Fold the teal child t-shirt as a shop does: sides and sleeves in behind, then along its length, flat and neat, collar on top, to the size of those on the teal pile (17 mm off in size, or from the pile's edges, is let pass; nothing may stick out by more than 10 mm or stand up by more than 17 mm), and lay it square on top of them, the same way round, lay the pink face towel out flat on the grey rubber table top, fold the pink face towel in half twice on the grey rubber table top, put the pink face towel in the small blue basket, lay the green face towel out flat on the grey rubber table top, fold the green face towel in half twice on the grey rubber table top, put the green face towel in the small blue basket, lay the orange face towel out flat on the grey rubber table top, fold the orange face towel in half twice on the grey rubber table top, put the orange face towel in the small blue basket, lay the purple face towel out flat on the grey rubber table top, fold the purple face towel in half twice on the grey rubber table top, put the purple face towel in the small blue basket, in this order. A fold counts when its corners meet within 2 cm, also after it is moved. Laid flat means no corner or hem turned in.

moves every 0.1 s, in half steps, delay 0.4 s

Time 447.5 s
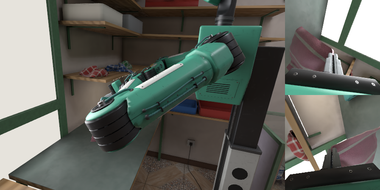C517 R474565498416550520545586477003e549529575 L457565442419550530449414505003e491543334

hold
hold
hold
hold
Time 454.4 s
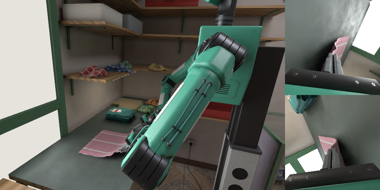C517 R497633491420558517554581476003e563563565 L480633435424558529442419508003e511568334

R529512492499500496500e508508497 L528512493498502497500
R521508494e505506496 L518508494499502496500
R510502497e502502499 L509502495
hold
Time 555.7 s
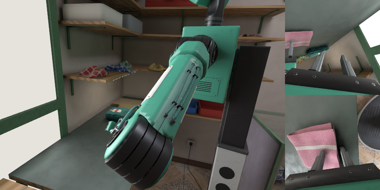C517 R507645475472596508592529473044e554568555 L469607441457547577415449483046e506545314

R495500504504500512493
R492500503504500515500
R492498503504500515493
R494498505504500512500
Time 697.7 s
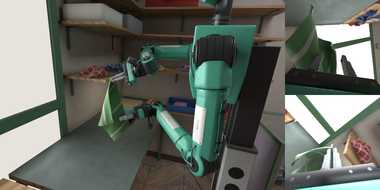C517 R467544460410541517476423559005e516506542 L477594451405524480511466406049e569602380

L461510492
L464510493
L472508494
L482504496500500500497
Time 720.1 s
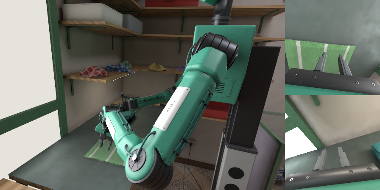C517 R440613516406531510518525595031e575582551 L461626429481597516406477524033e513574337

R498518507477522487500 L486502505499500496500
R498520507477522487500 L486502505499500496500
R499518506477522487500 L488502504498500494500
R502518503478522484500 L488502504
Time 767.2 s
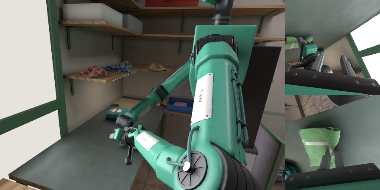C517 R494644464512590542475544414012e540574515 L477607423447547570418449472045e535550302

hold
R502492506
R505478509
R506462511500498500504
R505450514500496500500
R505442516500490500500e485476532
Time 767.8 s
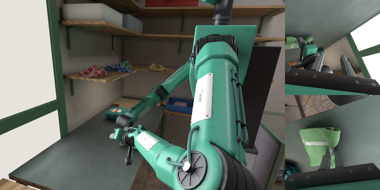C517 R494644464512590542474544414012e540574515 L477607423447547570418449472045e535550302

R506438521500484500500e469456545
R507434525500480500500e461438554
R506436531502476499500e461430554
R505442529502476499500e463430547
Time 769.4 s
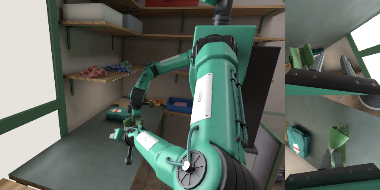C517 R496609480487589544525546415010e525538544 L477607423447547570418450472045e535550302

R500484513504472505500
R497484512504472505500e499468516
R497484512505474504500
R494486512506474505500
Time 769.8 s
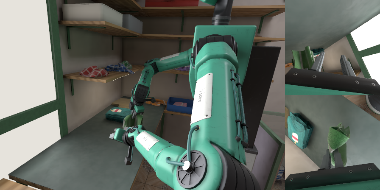C517 R496605482478588541542547422010e525532548 L477607423447547570418449472045e535550302

R494488512505474506500
R494488512504474505500
R494488512504472505500e511484524
R493488511505472506500e513490523
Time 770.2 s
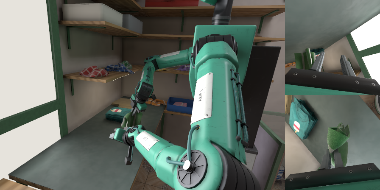C517 R495602485467586538556551434010e525526552 L477607423447547570418449472045e536550302

R493490511505474506500e510486520
R493494508505480504500
R495496506504486502500
hold
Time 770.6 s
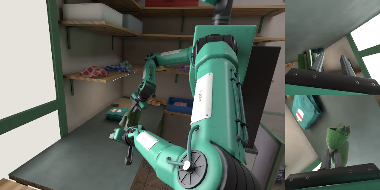C517 R493600487456583533566555448010e526522556 L477607423447547570418450472045e536550302

hold
hold
hold
hold
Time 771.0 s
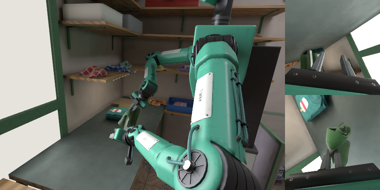C517 R491599489449581529571559460010e528519559 L477607423447547570418449472045e536550302

hold
hold
hold
hold
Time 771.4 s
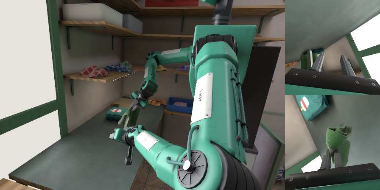C517 R491598489448581529571559461010e528519559 L477607423447547570418450472045e536550302

hold
hold
hold
hold
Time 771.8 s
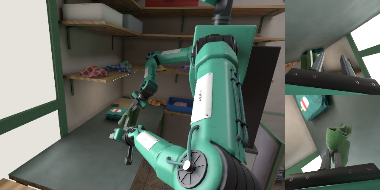C517 R491598489449581529571559461010e528519559 L477607423447547570418450472045e536550302

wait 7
R503498500500498500500e514526512
Re533562523
R505500504e544586521
Re549592515
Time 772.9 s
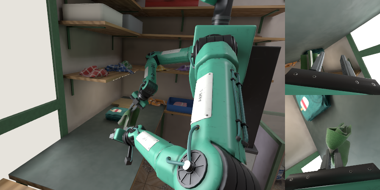C517 R491598489449581529571559461010e528519559 L477607423447547570418450472045e536550302

Re552590508
Re551586501
Re551584493
Re551582488
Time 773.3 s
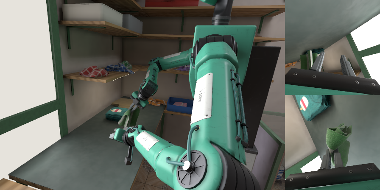C517 R491598489449581528572558462010e534530563 L477607423447547570418450472045e535550302

R504500502e552580482
Re553576477
Re552574469
Re552572462
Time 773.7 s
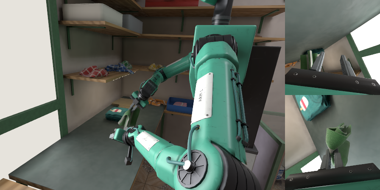C517 R491598489449581528571558461010e545550563 L477607423447547570418450472045e536550302

R503500500e552570457
Re553564454
Re552562447
Re552558439
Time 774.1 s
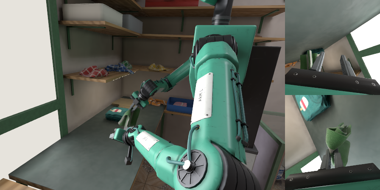C517 R491598489448581528571559461010e557567558 L477607423447547570418450472045e535550302

Re551554435
R504500499e549550429
R504500499500500500500e549546423
Re547542418
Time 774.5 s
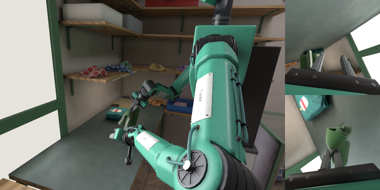C517 R491598489448581528571559461010e569581548 L477607423447547570418450472045e535550302

Re545534417
Re528520445
hold
hold
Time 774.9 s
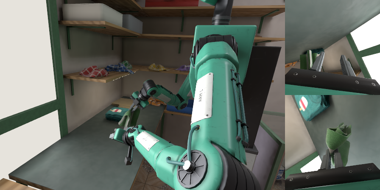C517 R491598489448581528571559461010e580593533 L477607423447547570418450472045e535550302

hold
hold
B500500495
B501500486
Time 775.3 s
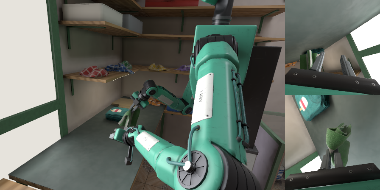C517 R491598489448581528571559461010e587597521 L477607423447547570418449472045e535550302

B502501475
R502500503 B502501466
B502501456
B503501447
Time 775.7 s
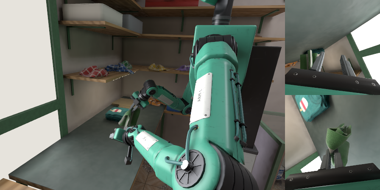C517 R491598490448581528571559461010e587597521 L477607423447547571418450473045e535550302

B503502440
B503502434
R503498500500500500500 B504502428
R503498500 B505502424
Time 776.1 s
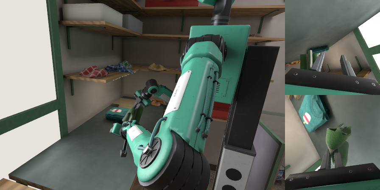C517 R497598503452581534565559452010e595597523 L475607439456547577415450483045e521550310

B504502422
B504502421
B504502422
B504502424
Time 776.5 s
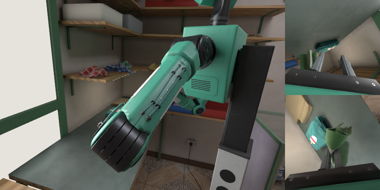C517 R509598520459581542556559442010e610597522 L476607461471547583414449498045e495550328

B504502428
B504502433
B503502440
B503501447
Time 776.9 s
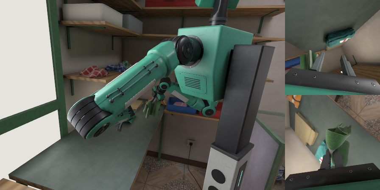C517 R532598542472581551539559429010e628597518 L484607494494547588416449521045e470550357

B503501456
B502501465
B501501475
B500500486
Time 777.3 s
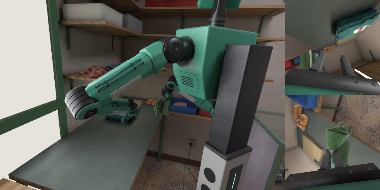C517 R552599554482581556524559423010e642597511 L496607516511547587422450537045e455550385

hold
hold
hold
hold
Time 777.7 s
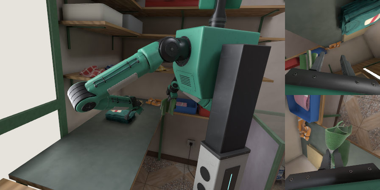C517 R562599558488581557517559421010e649597506 L503607526519547586426450544045e449550402

hold
hold
hold
hold
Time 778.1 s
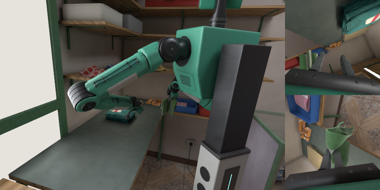C517 R563598558488581558516559421010e650597505 L504607526520547586426449545045e449550403

hold
hold
hold
hold
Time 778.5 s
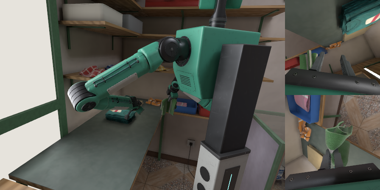C517 R563598558488581558516559421010e650597505 L504607526520547586426449545045e449550403

hold
hold
hold
hold
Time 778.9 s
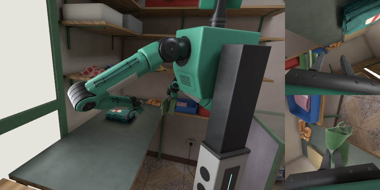C517 R563598558488581557516559421010e650597505 L504607526520547586426450545045e449550403

hold
R526492508504502502500
R552484518510504503500
R576480529514506502500
R591476538517506502500
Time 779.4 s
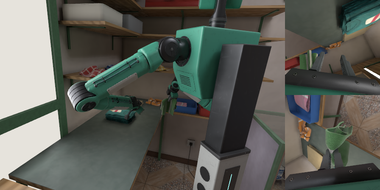C517 R563598558488581558516559421010e650597505 L504607526520547586426450545045e449550403

R592476547518506504500
R586480552520508502500
R580484557520508502500
R574486562520508502500
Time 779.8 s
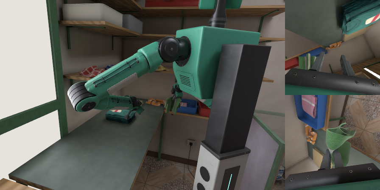C517 R575595563489576564513565425010e659597506 L504607526520547586426449545045e449550403

R564490566517510502500
R558494571516512501500
R554496579516516501500
R552500583516518501500
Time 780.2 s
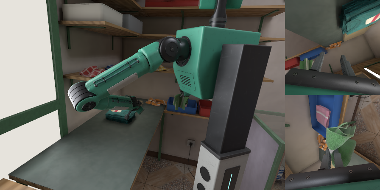C517 R592592573491568573509574433010e678592506 L504607526520547586426449545045e449550403

R550502588516518501500
R549504589514518499500
R545506584510518500500
R541508582508516501500
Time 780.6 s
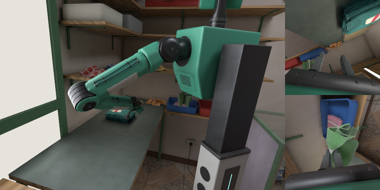C517 R604591589497559581502581442010e686588509 L504607526520547586426449545045e449550403

R539510579504516502500
R537514577498516501500
R535516577497514500500
R532518574498514501500
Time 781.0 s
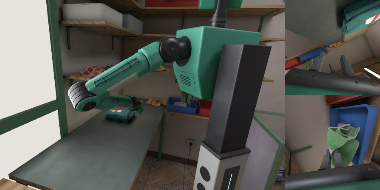C517 R615592609509551586495586450010e686587513 L504607526520547586426449545045e449550403

R530520568497512502500
R526520563494510502500
R524520560492506503500
R519522556491502505500
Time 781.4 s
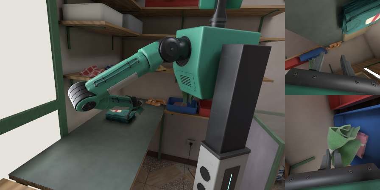C517 R623596629520550584489586451010e682585521 L504607526520547586426449545045e449550403

R516522553490500503500
R515522549490500503500
R513518536491500505500
R509512521
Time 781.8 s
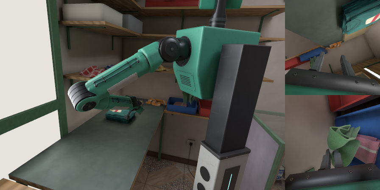C517 R629602644524555580484584448010e676582528 L504607526520547586426449545045e449550403

R506502508498500501500
hold
hold
hold
